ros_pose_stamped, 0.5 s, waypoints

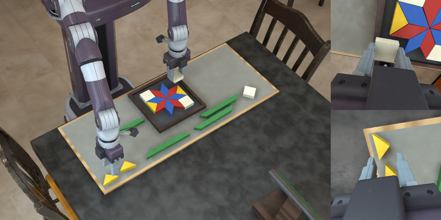R 631 -344 64, 12 -8 -99, -99 -4 -12, 42. L 415 85 76, 0 1 -100, 2 -100 -1, 44. Base. Camera 1433 -734 1488, -50 38 -78, 58 82 3
right_pose: {position: {x: 0.6309, y: -0.3439, z: 0.0644}, orientation: {x: -0.718, y: 0.693, z: -0.073, w: 0.013}}
right_gripper: {position: 0.0415}
left_pose: {position: {x: 0.4154, y: 0.0846, z: 0.0763}, orientation: {x: -1.000, y: -0.010, z: 0.001, w: 0.007}}
left_gripper: {position: 0.0435}
base: {forward: 0.0000, left: 0.0000, turn_left: 0.000}

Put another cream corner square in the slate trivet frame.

right_pose: {position: {x: 0.6359, y: -0.3584, z: 0.0548}, orientation: {x: -0.717, y: 0.692, z: -0.077, w: 0.014}}
left_pose: {position: {x: 0.4088, y: 0.0592, z: 0.0653}, orientation: {x: -1.000, y: -0.009, z: 0.002, w: 0.004}}
left_gripper: {position: 0.0374}
base: {forward: 0.0001, left: 0.0000, turn_left: 0.000}
